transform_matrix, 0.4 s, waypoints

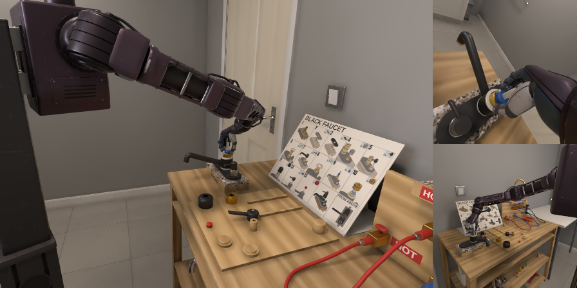R 565 -36 129, -1 3 -100, -8 100 4, 33, tips 13 17 104, 18 62 105, 3 64 105, -11 61 102, -24 63 92. Base. Camera -127 -720 474, 64 70 -31, 74 -67 3
matrix: -0.997 -0.077 -0.012 0.565 -0.077 0.996 0.034 -0.036 0.009 0.035 -0.999 0.129; gripper: 0.033; thumb: 0.013 0.017 0.104; index: 0.018 0.062 0.105; middle: 0.003 0.064 0.105; ring: -0.011 0.061 0.102; little: -0.024 0.063 0.092
base: 0.000 0.000 0.000

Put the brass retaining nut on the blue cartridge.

matrix: -0.997 -0.073 -0.012 0.565 -0.073 0.997 0.035 -0.037 0.009 0.035 -0.999 0.147; gripper: 0.040; thumb: 0.012 0.010 0.105; index: 0.018 0.069 0.105; middle: 0.003 0.069 0.105; ring: -0.011 0.069 0.102; little: -0.024 0.071 0.092
